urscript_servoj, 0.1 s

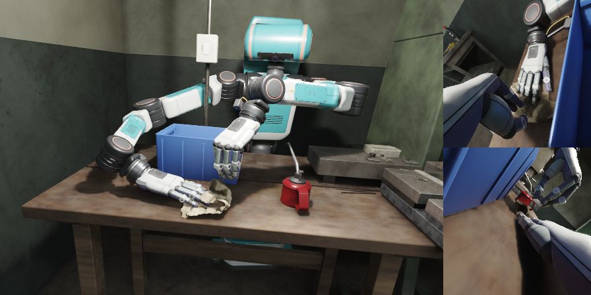R joints 70 60 -59 64 133 -74 -88, 603 -345 673, 8 33 -94, 24 91 34, 26, tips 56 104 74, 27 140 92, 4 150 97, -18 141 93, -39 120 81. L joints 105 -3 -86 68 77 -61 20, 612 -230 793, -2 4 -100, -59 81 4, 14, tips 15 -32 122, 21 -60 122, 4 -62 123, -13 -57 120, -28 -61 107. Torso joints 170. Camera 1205 -301 1036, -95 9 -29, 7 100 5
servoj([1.2165, 1.0502, -1.0245, 1.1217, 2.3132, -1.2846, -1.5290]) # right
rq_move(184) # right
set_thumb([0.056, 0.104, 0.074]) # right
set_index([0.027, 0.140, 0.092]) # right
set_middle([0.004, 0.150, 0.097]) # right
set_ring([-0.018, 0.141, 0.093]) # right
set_little([-0.039, 0.120, 0.081]) # right
servoj([1.8322, -0.0585, -1.4925, 1.1852, 1.3492, -1.0722, 0.3417]) # left
rq_move(215) # left
set_thumb([0.015, -0.032, 0.122]) # left
set_index([0.021, -0.060, 0.122]) # left
set_middle([0.004, -0.062, 0.123]) # left
set_ring([-0.013, -0.057, 0.120]) # left
set_little([-0.028, -0.061, 0.107]) # left
set_torso([0.170])

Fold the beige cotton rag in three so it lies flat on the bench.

servoj([1.2289, 1.0458, -1.0532, 1.1245, 2.2592, -1.2733, -1.4965]) # right
rq_move(224) # right
set_thumb([0.056, 0.105, 0.075]) # right
set_index([0.026, 0.131, 0.102]) # right
set_middle([0.002, 0.135, 0.111]) # right
set_ring([-0.017, 0.137, 0.098]) # right
set_little([-0.040, 0.120, 0.082]) # right
servoj([1.8222, -0.0480, -1.4842, 1.1684, 1.4598, -1.0483, 0.1321]) # left
rq_move(235) # left
set_thumb([0.015, -0.037, 0.122]) # left
set_index([0.021, -0.057, 0.121]) # left
set_middle([0.004, -0.058, 0.123]) # left
set_little([-0.027, -0.060, 0.108]) # left
set_torso([0.169])
